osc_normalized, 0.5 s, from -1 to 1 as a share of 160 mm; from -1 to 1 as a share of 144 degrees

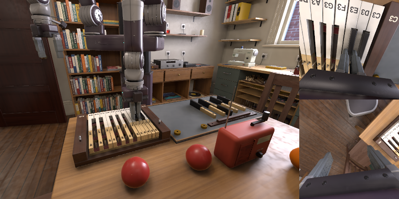R 347 -220 296, 0 0 -100, 0 100 0, 94. L 378 194 66, 0 -1 -100, -62 78 0, 10. Base. Camera 861 391 341, -90 -25 -36, -27 96 1

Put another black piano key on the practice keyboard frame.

[0.000, 0.000, 0.000, 0.000, 0.000, 0.000, -1.00, 0.000, 0.000, 0.000, 0.002, 0.001, 0.000, 0.46, 0.000, 0.000, 0.000]
